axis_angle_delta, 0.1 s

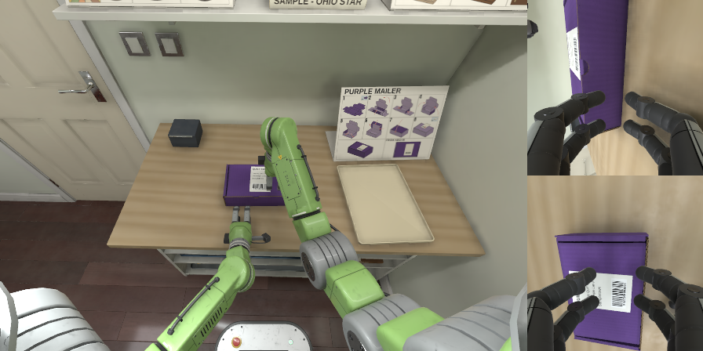R 585 -33 133, 19 1 -98, -98 -1 -19, 43, tips 18 -28 147, 18 31 147, -18 30 147, -18 -27 147. L 488 73 46, 89 2 -45, -45 -1 -89, 21, tips 18 18 147, 18 -19 147, -18 -18 147, -18 18 147. Base. Head 0 53. Camera 107 2 779, 60 0 -80, 0 -100 0

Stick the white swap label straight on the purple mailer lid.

right position: -0.7 -4.3 1.5; rotation: -0.48 -0.88 0.00 1.1; gripper: 5.0; thumb: 0.0 -0.5 0.0; index: 0.0 0.2 -0.1; middle: 0.0 0.3 -0.1; ring: 0.0 -0.6 0.0
left position: -0.2 4.0 1.8; rotation: 0.31 -0.95 0.00 1.5; gripper: 3.2; thumb: 0.0 0.8 0.0; index: 0.0 -0.7 -0.1; middle: 0.0 -0.8 0.0; ring: 0.0 0.8 0.0
base: 0.0 0.0 0.0
